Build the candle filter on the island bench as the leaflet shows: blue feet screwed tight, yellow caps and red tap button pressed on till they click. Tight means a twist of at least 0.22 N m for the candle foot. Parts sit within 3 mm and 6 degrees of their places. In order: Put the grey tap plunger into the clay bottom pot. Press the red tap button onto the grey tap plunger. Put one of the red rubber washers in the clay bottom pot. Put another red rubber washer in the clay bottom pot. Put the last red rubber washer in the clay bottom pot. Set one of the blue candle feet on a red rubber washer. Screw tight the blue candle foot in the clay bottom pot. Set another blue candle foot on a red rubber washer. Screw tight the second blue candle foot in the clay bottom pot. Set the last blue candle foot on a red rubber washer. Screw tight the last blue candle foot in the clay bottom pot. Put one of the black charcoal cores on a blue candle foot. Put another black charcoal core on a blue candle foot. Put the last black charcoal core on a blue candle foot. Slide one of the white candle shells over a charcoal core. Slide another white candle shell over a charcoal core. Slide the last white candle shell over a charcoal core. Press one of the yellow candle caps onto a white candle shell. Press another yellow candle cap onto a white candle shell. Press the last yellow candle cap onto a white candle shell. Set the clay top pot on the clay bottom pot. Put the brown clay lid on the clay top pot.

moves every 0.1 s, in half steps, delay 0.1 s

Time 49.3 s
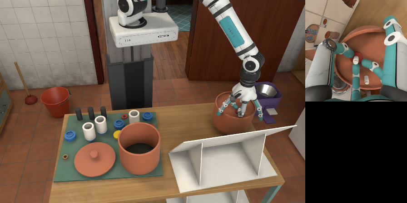C543 R595698450500600491518509598027t500478632i590471645m513518632r487517632l411471645e533573507

Ri516495490m502503500l484495491
Ri516495489l486496492
R496492502t500499500i508497493l488496491
R489466501i506497495l491497492
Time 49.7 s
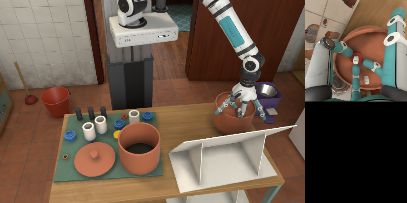C543 R595698450500600491518509598034t500475632i603467638m515520632r485520632l396467637e532573507

R473440502500502500500l493497494
R441446504500506500500i506498495l495498496
R409472505501512498500
R392498504504520498500i504499496
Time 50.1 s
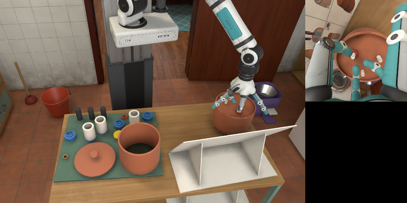C543 R584689451500600491523508597035t500474632i608465634m515521632r485521632l387463629e525562509

R389512505504526498500
R391520506503528500500i504499496
R392522504503528500500i507498494
R392524504503528500500
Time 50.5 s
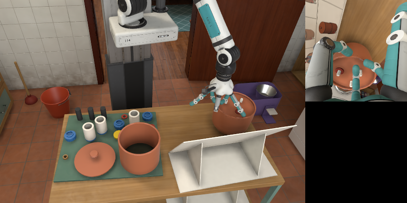C543 R561693452500600494542506591035t500474632i609465633m515521632r485521632l387463629e515555508

R392528504503526500500i504499496
R394532505503526500500i503499497
R397536505503528500500
R397540505501528498500i502499498
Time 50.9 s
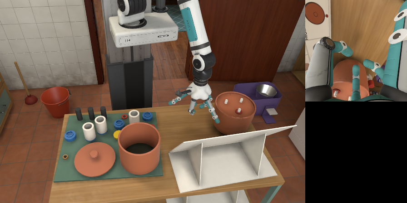C543 R539700452500600496559503580035t500474632i611464631m515521632r485521632l387463629e507553503

R397544505501528498500i502499498
R399546505503528500500
R402546504503528500500
R402548504502528501500
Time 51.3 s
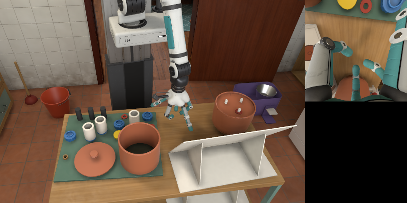C543 R520709453500600498573501568035t500474632i612463630m515521632r485521632l387463629e498556496

R402546504502526501500
R412540505502524501500
R429532505502520501500
R461520505
